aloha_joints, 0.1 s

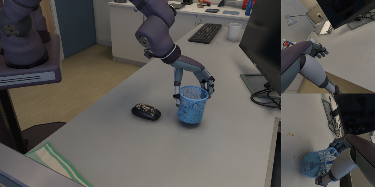R joints 10 30 -23 95 37 5 -86, 593 -551 90, 8 -40 -91, 99 17 1, 82, tips 16 -7 141, 21 90 141, 4 92 141, -13 89 136, -27 89 121. L joints -81 57 -66 90 23 37 17, 608 -60 280, 0 0 -100, -100 0 0, 114, tips 15 24 137, 21 -109 141, 4 -109 141, -13 -110 136, -28 -111 118. Torso joints 470. Camera 250 -1169 510, 23 83 -50, 96 -27 0
[-1.406, 0.994, -1.160, 1.563, 0.398, 0.651, 0.302, 1.00, 0.015, 0.024, 0.137, 0.021, -0.109, 0.141, 0.004, -0.109, 0.141, -0.013, -0.110, 0.136, -0.028, -0.111, 0.118, 0.180, 0.520, -0.398, 1.661, 0.640, 0.094, -1.496, 0.72, 0.016, -0.007, 0.141, 0.021, 0.090, 0.141, 0.004, 0.092, 0.141, -0.013, 0.089, 0.136, -0.027, 0.089, 0.121, 0.470]

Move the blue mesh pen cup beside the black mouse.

[-1.406, 0.995, -1.160, 1.563, 0.399, 0.651, 0.302, 1.00, 0.015, 0.024, 0.137, 0.021, -0.109, 0.141, 0.004, -0.109, 0.141, -0.013, -0.110, 0.136, -0.028, -0.111, 0.118, 0.140, 0.544, -0.390, 1.702, 0.650, 0.027, -1.474, 0.59, 0.015, 0.006, 0.142, 0.021, 0.083, 0.140, 0.004, 0.088, 0.140, -0.013, 0.088, 0.136, -0.028, 0.089, 0.121, 0.470]
